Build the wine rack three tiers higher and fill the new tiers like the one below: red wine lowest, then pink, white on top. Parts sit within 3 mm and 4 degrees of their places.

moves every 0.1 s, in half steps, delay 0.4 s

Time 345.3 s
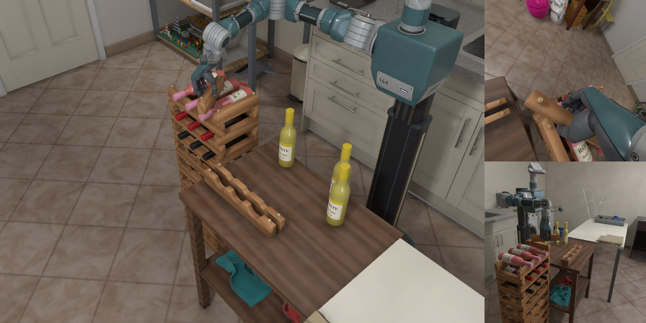C541 R466718586532594489411534532024t514530625i525569625m504569625r488576622l473577609e527662646

R458496599503522503500
R459500601503522503500
R461504602501522501500e499496496
R459508601501522501500e493492487
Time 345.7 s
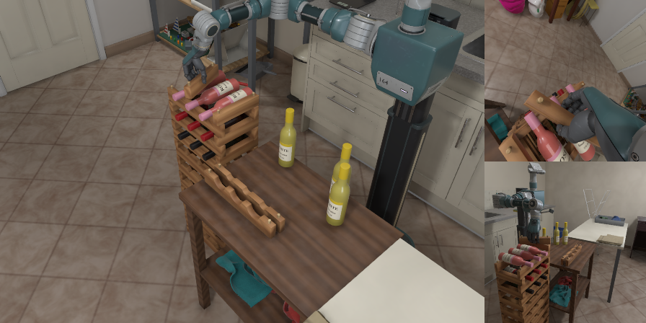C541 R455717608528595484417533546024t514530625i525569625m504569625r488576622l473577609e532665652

R459518598501522504500e486492480
R463528593503522503500
R472540579503518503500
R480550559503512503500
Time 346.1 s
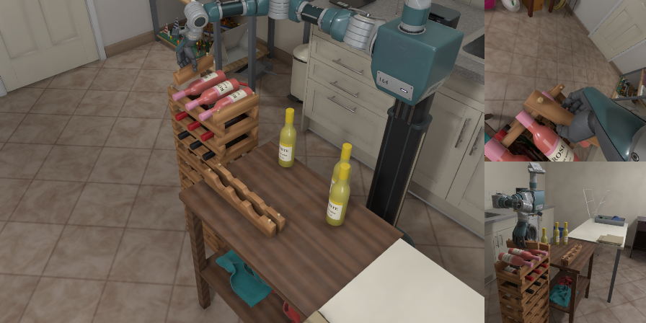C541 R445718630525595480426532559024t514530625i525569625m504569625r488576622l473577609e532665652

R492550534
R501542513501502501500
R506522500
hold
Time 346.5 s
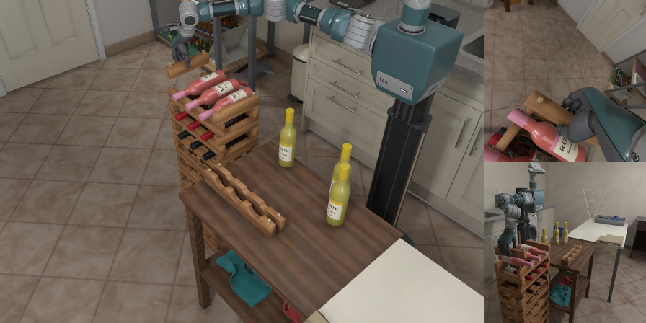C541 R437726649521595478435530570024t514530625i525569625m504569625r488576622l473577609e529664648

R506498497
hold
hold
hold
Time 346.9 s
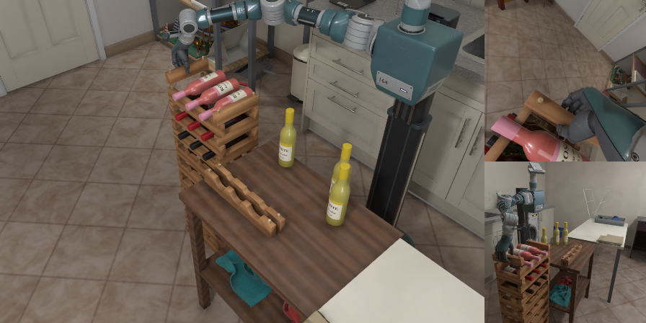C541 R436734652520596478436530571024t514530625i525569625m504569625r488576622l473577609e527666645

hold
hold
R508494497
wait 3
R506504497503506494500
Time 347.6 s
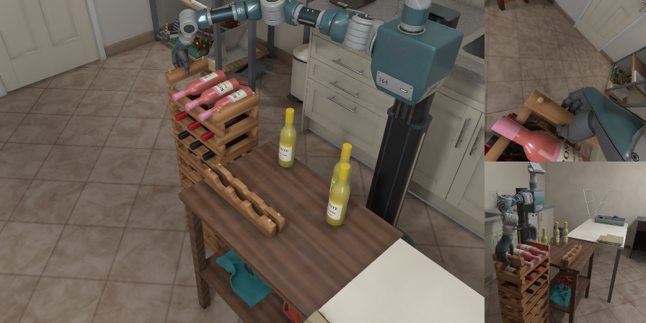C541 R436734652520596478436529571024t514530625i525569625m504569625r488576622l473577609e527666645

R507510496504512490500
R507508496
hold
hold
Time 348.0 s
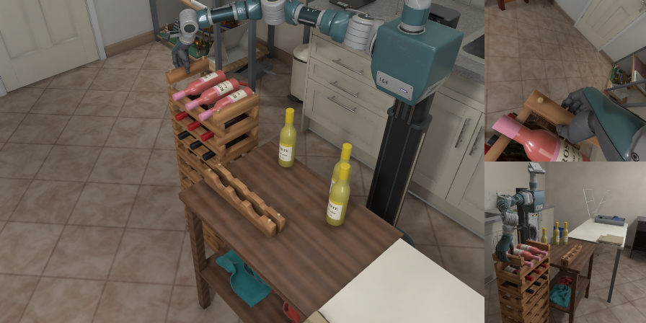C541 R436733651520596478436530571024t514530625i525569625m504569625r488576622l473577609e527666646

hold
hold
hold
R504498499
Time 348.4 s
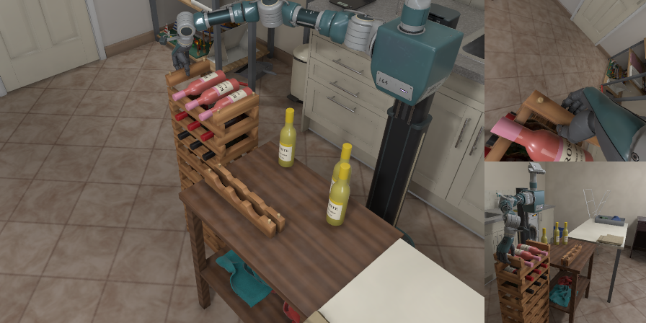C541 R437736651523595479441531575024t514530625i525569625m504569625r488576622l473577609e524667642

R504502501
R504506501500502500500
R506506500
R506506497
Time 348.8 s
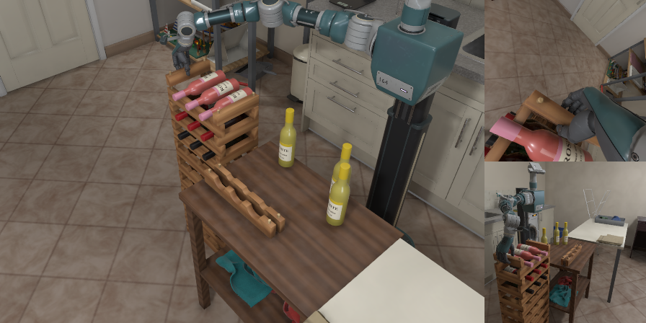C541 R437735651523595479441531575024t514530625i525569625m504569625r488576622l473577609e524667642

R507508499
R506512500
R507516499
R507518499
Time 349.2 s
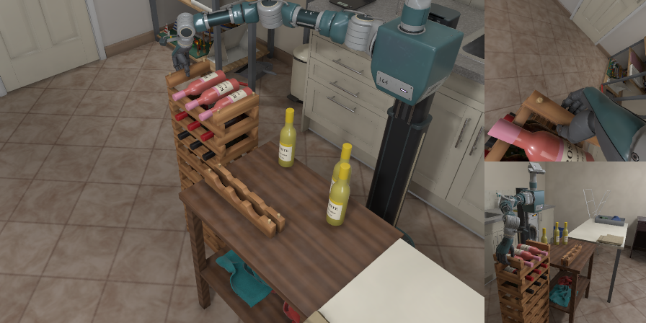C541 R436737651523595478442531575024t514530625i525569625m504569625r488576622l473577609e524667641

R508518497
R508516497m500492498
hold
hold
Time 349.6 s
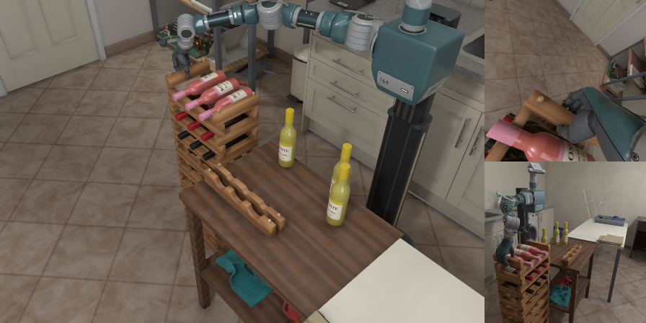C541 R436738652522595478442531575023t514530625i525568624m504568624r488576622l473577609e523668640

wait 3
R507506499
R506504500
R506502500
R507500501
R507498501
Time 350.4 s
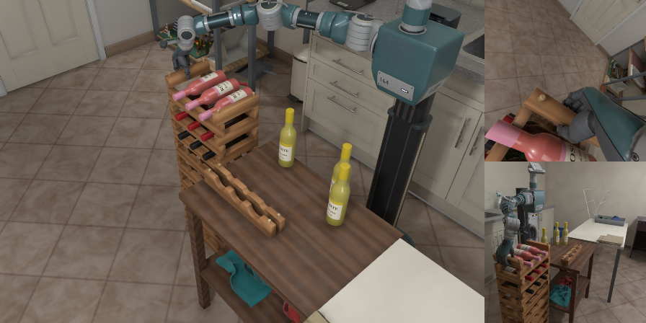C541 R436740652522595478442531575023t513530625i525567624m504568623r488576622l473577609e523668640

R507496501
R507496499
R506498497
R506500497
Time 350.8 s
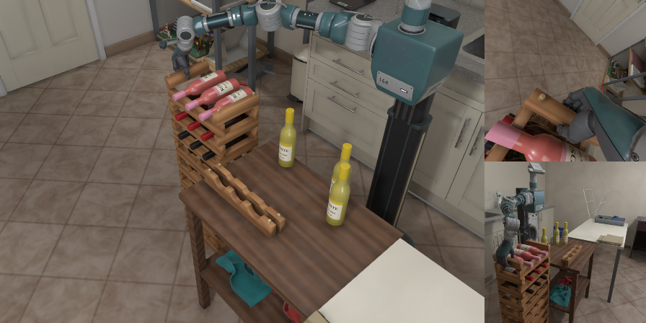C541 R436740652523595478442531575023t513530625i525568625m504569624r488576622l473577609e523669639

R508500497
hold
R508498500
R508500500
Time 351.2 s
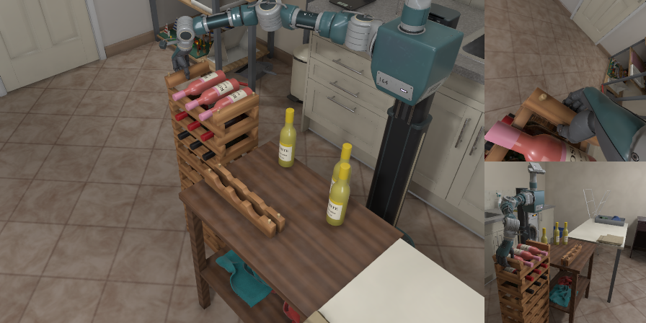C541 R436740652523595478442531575023t513531625i525568625m504569624r488576622l473577609e523669639

R508500497
hold
hold
R510498499503500503500
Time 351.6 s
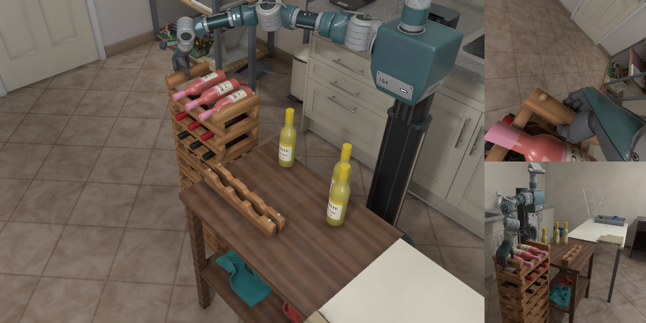C541 R436741652523595478442531575023t513531625i525568625m504569624r488576622l473577609e523669639

R511500497514502514500
R514502494520502523500
R511504494517502517500
R508508497510502507500
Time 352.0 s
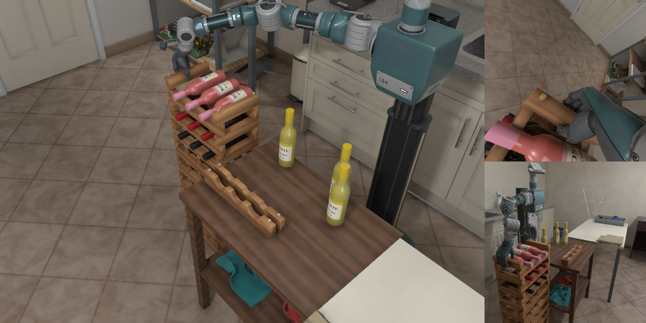C541 R436741652523595478442531575023t513531625i525568625m504569624r488576622l473577609e523669640

R506510497506500500500
R506506500503500497500
R506506500
hold
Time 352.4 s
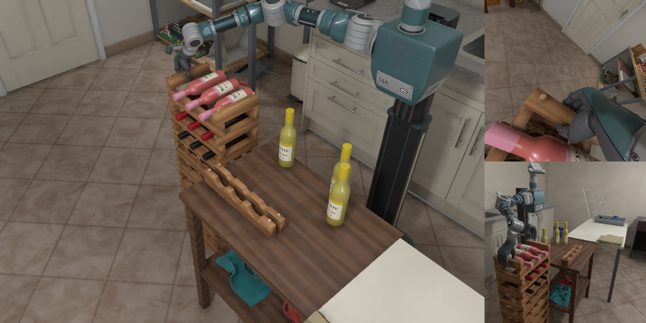C541 R437742651511599489440516578023t513531625i525568625m504569624r488576622l473577609e528668647

hold
hold
hold
R507504501
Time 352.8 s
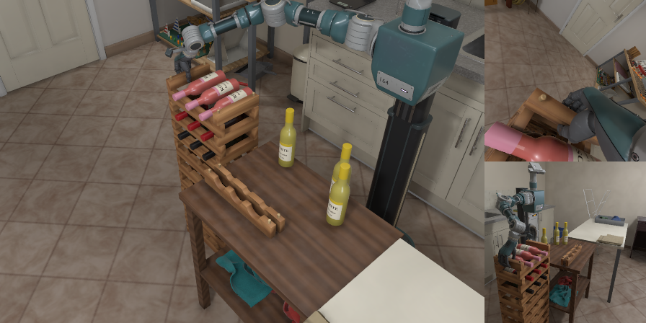C541 R437743651511599492440513579023t513531625i525568624m504569624r488576622l473577609e527668646

R507502501497502497500
hold
R507504501
R507506501
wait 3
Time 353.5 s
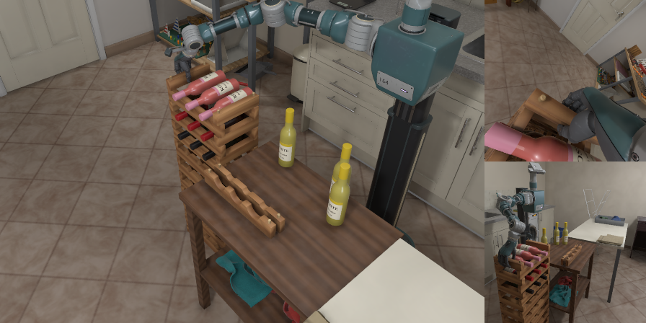C541 R437743651512599491440515579023t513531625i525568624m504569624r488576622l473577609e527668646

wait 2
Rt501511497i499496499m500495499
Rt500501500i500499500m500499500
Rt500499500i500501500m500501500r500501500l500501500
Rt500499500i500502500m500502500r500502500l500502500
Rt500499500i500503500m500502500r500503500l500503500
Rt500498500i500503500m500503500r500504500l500504500
Rt501491499i499505500m500506500r500504500l500504500
Rt502492500i498504501m500504501r500502500l500502500
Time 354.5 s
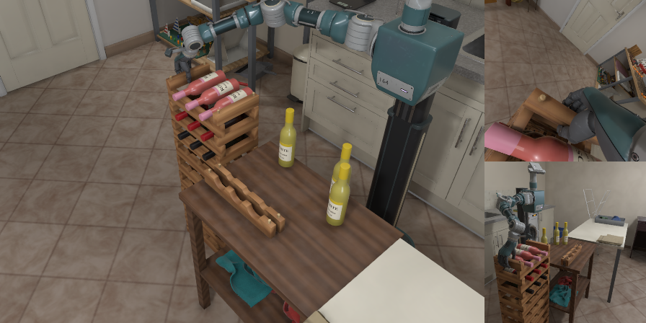C541 R437744652512599491441515579026t513528625i525568625m504570624r488576622l473577609e527668646

Ri497501501m500501501r500499500l500499500
Rt501498500m500498501r500497500l500497500
Rr500496500l500496500
Ri499500500r500496500l500496500
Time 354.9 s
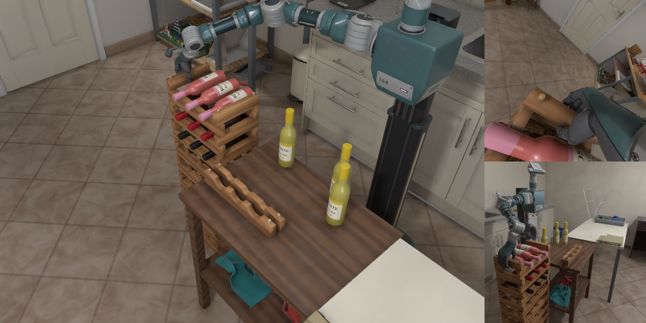C541 R437744652512599491441515579033t513525625i525572624m504574624r488580622l472582609e527668646

Rt501500500r500497500l500497500
Rr500498500
hold
R506488500
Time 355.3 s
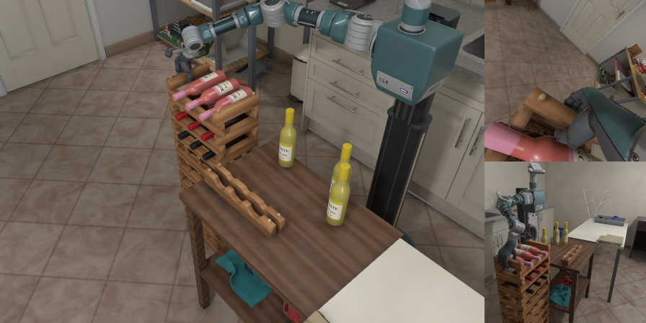C541 R437744651513599491441515579039t514520625i522574625m504574625r488578622l472580609e527668646

R507472499
R510458499
R510452499500498500500
R508450494500496500500
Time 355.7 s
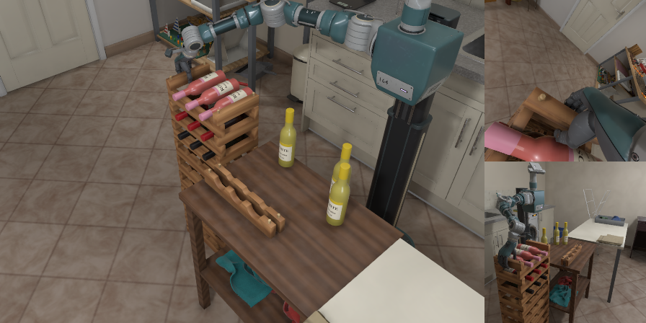C541 R437744651513599491441515579040t515519625i521574625m504574625r488575622l472577609e527668646

R510446487500492500500
R518440470501486501500
R528436446503480503500
R537444424501474504500
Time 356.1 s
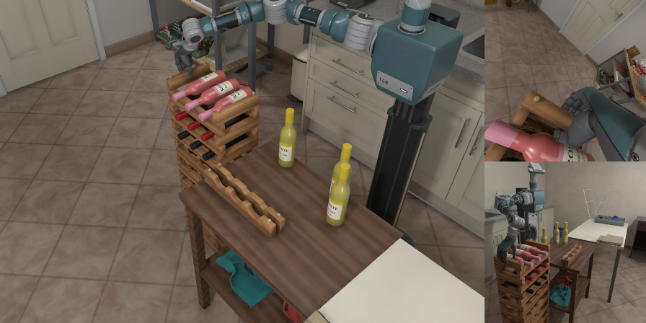C541 R438735651512599491440515579040t515519625i521574625m504574626r488575622l472577609e529667649

R541460408501470504500
R541478399503468506500
R542492395501468504500
R542500395501470504500
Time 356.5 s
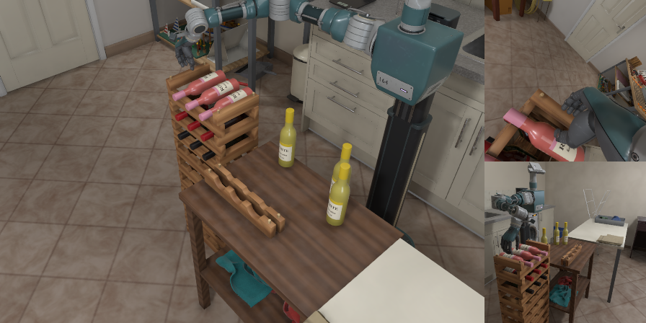C541 R442722643512599494431513571040t515519625i521574625m504574626r488575622l472577609e533666654

R542506395500470506500
R542510395500470506500
R544510397499470504500
R544512397499470504500
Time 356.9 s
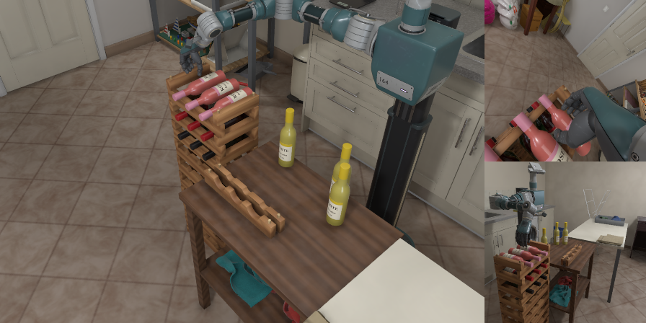C541 R450718621509600498416509553040t515519625i521574625m504574626r488575622l472577609e537667657

R545514398500468506500
R546516399500468506500
R548514401500468506500
R551516401500468506500
